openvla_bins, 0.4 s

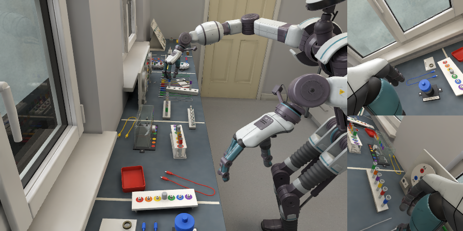R -12 -258 1773, -7 89 44, -73 26 -64, 28, tips 21 34 153, 34 82 154, 9 82 154. L 200 140 742, -4 88 47, 94 -13 32, 119, tips 22 14 152, 30 -130 154, 6 -130 154. Base. Camera 777, 4 -88 -48

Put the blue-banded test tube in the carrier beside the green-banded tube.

123 101 188 129 105 115 59 128 128 128 128 128 128 128 128 128 128 128 128 128 128 128 255 128 128 128 128 128 128 128 128 128 128 128 128
